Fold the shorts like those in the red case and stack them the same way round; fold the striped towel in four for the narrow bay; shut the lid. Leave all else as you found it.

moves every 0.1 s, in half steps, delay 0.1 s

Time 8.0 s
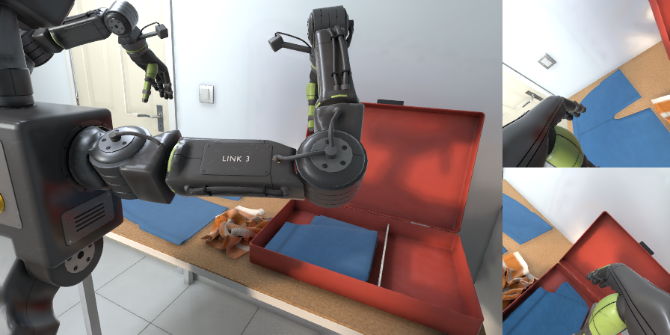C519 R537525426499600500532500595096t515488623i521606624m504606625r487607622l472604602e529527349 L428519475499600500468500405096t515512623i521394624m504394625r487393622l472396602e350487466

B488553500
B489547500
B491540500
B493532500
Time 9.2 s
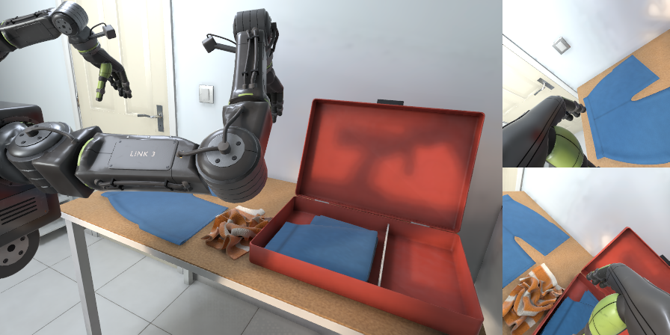C519 R505527431499600500532500595096t515488623i521606624m504606625r487607622l472604602e494528352 L397520480499600500468500405096t515512623i521394624m504394625r487394622l472396602e314487470

R447548537t500502501m500498500r500497500l500498501 L471544541501504498500t500498501m500503500r500502500l500502501
R446556539500504500500m500498500 L472550544500504500500
R447556537t500501500m500499500r500498500l500499501 L473552545t500499500m500501500r500502500l500501501
R447556534500502500500t500506502i500497501m500499500 L472552544500502500500t500494502i500503501
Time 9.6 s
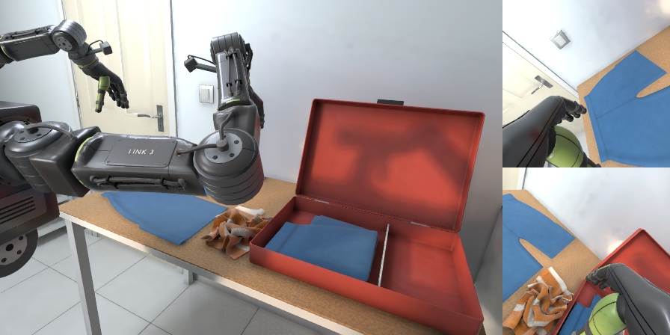C519 R494538439500600500534500594096t515491624i521603625m504604625r488603622l472602603e494529352 L390530489499600500466500406096t515510624i521397625m504396625r488396622l472398603e307494474

R443558532502502501500t500503500i500497500m500496500r500498500 L470554542500504500500t500497500i500503500m500503500r500503500
R440558533502504501500t500507502i500496501m500498500r500498500l500498501 L467558543t500493502i500504501l500502501e465536510
R441558531t500501500i500500499m500496500r500497500l500498501 L468558541501504498500t500499500i500500499m500504500r500503500l500502501e464534508
R445562529500504500500i500502499 L471562541501504498500i500498499m500503500
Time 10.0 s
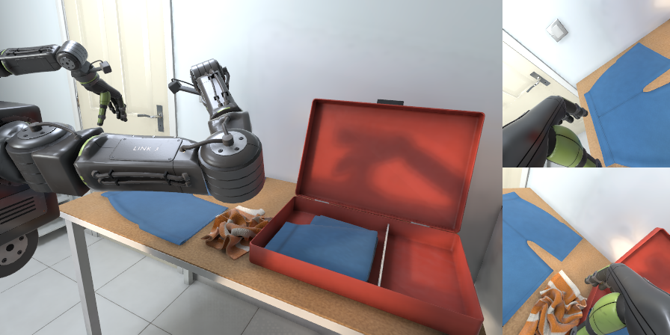C519 R482551447499600500537500593087t515497625i521596627m504601625r488601622l472599605e495529355 L384543499499600500464500407086t515503625i521404627m504399625r488399622l472401605e300503477

R448564525t500499498i500503498m500495500r500496500l500499501 L471566541500504500500t500501498i500497498m500504500r500503500l500501501
R451566520501504498500t500501499m500497500 L471570536500504500500t500499499
R451568516501504498500t500503499i500499498m500496500r500496500l500498501 L471572534501504498500t500497499i500501498m500504500r500504500l500502501
R455568511502504501500t500505501i500505499m500498500r500497500l500498501 L471574529501504498500t500495501i500495499m500502500l500502501
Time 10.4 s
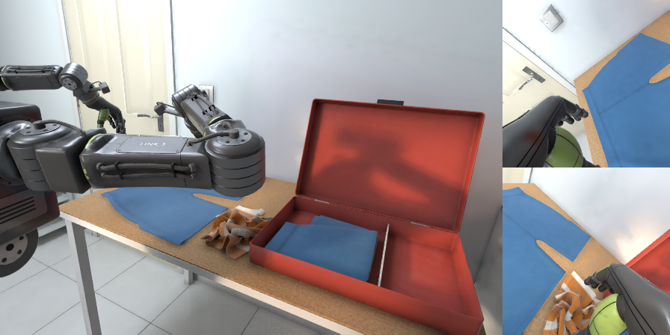C519 R471566452500600500539500592083t515498624i521595627m504596625r488597622l472597606e496530361 L379558507500600500461500408083t515502624i521405627m504403625r488403622l472403606e293512479

R458566506502504501500t500514501i500499500m500495500r500497500l500497501e501504527 L471578526500504500500t500486501i500501500m500505500r500504500l500503501e474536500
R460566500500506500500t500503500i500500499r500497500l500497501 L472578525500506500500t500497500i500500499r500504500l500503501
R460564495500506500500t500501499i500492499m500495500r500495500l500498501 L475576524t500499499i500508499m500505500r500505500l500502501
R460568488500504500500t500498499i500494498l500497501 L476580522502504501500t499502499i500506498m500504500r500504500l500503501
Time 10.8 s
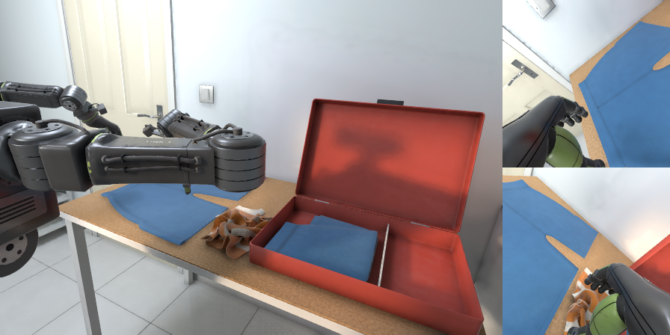C519 R463581453500600500543500590072t515506625i521594627m504591625r488593622l472594607e496531367 L373575513500600500457499410072t515494625i521406627m504408625r488408621l472406607e287521479

R462566482502504501500t500505500i500503500 L478582519503506499500t500495500i500497500m500502500
R464562474502506501500t500517500i500498501m500494500r500497500l500496501 L478580515501506498500t500483500i500502501m500506500r500503500l500504501
R469558468500506500500t500503500i500496500m500495500r500495500l500496501 L481578511500504500500t500496500i500504500m500505500r500505500l500504501e491534499
R478546469i500492499 L486564507500504500500i500508499e499524502
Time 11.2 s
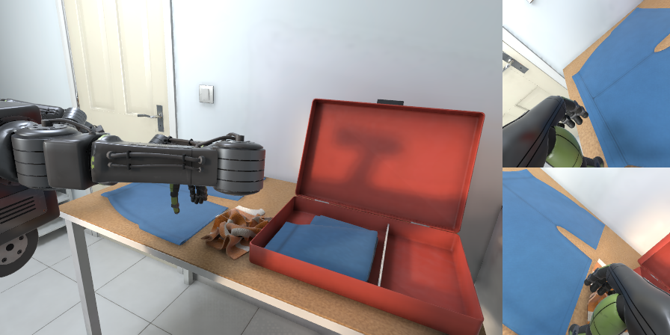C519 R455596449500600501546500589059t515514625i521591626m504586625r488588622l472590609e496536372 L369593517500600500454500411059t515486625i521409626m504414625r488412621l472410609e283531479

R486530474500502500500t500496500i500505499 L493544503t500504500i500495499
R494514484t500498500i500497500 L496522499t500503500i500503500
hold
hold
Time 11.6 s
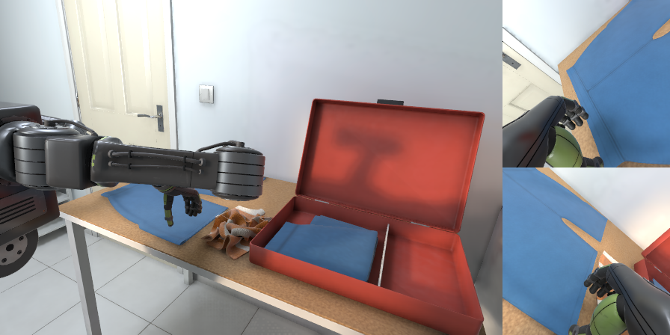C519 R453602445500600500548500588061t515510625i521588626m504584625r488585622l472587609e496539372 L367602518500600500452500412060t515490625i521412626m504416625r488415621l472413609e283535479

hold
R498498499
hold
R497498498
L499496497
hold
L498496499
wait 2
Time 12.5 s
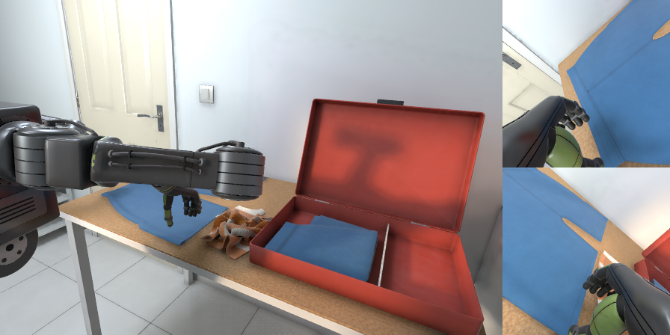C519 R452602445500600500548500588059t515510625i521584626m504584625r488585622l472587609e496539372 L367601518500600500452500412059t515490624i520416626m504416625r488415621l472413609e283535479

R498504499 L499504497
R498512499 L499514497
R498522499 L499524497
R498528499 L499528497
R498530499 L499532494
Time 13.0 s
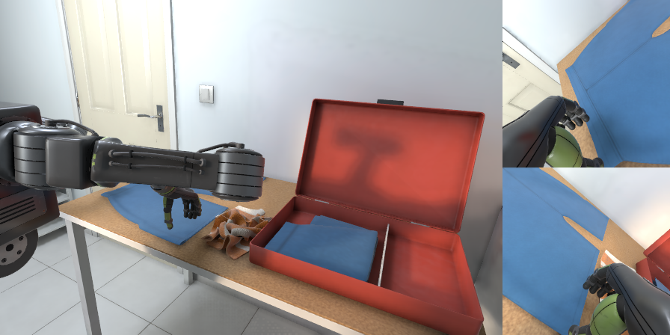C519 R452604445500600500547500588059t515510625i521584626m504584625r488585622l472587609e496540372 L367603518500600500452500412059t515490624i520416626m504416625r488415621l472413609e283536479

R498530499e500504512 L499532494
R498532499 L499532494
R500530500 L499530497
R498524499 L499524497
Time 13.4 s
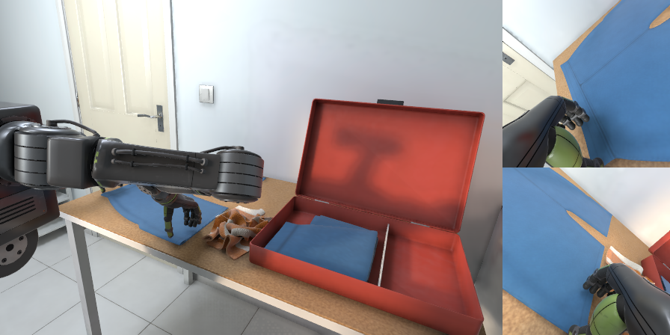C519 R452612445500600500547500588059t515510625i521584626m504584625r488585622l472587609e496541375 L368611517500600500452500412059t515490624i520416626m504416625r488415621l472413609e284540479

R498516499 L499516497
L499508497
hold
hold
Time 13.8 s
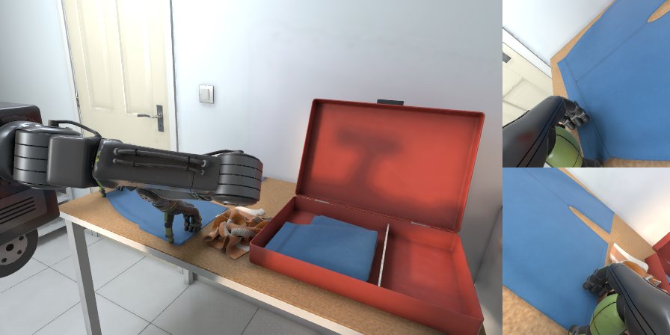C519 R452616445500600500547500588059t515510625i521584626m504584625r488585622l472587609e496543375 L368615517500600500452500412059t515490624i520416626m504416625r488415621l472413609e284543479

Li501500499
R498500499i501501499 Lm500499500
R498504499 L501504496i501499500
R498506499 L502506497
L502506497
R498506499
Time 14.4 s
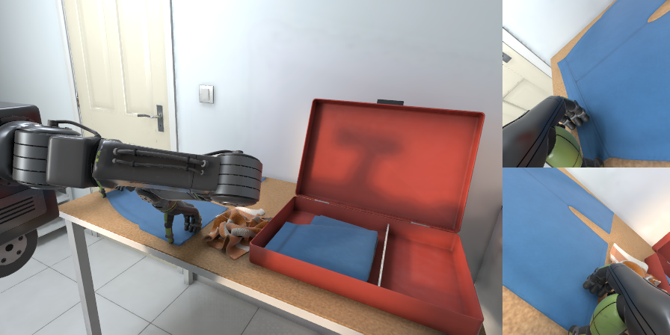C519 R452616445501600501548499588060t515509624i521584625m504584625r488585622l472587609e495543376 L368616517500600501453501412060t515490624i521416625m504416625r488415621l472413609e285543479

Ri500500501 Lm500500501
hold
Ri500499501r500497500l500496500 Lt500499500i501500500r500504500l500505500
R498504499503500499500t501509500i500495500m500498501r500494500l500493500 L501504498503502499500t501491500i500505500m500502500r500506500l500507500
R500504500507500497500t501518498i500490499m500496500 L503504499508502495500t501482498i500510499m500505499
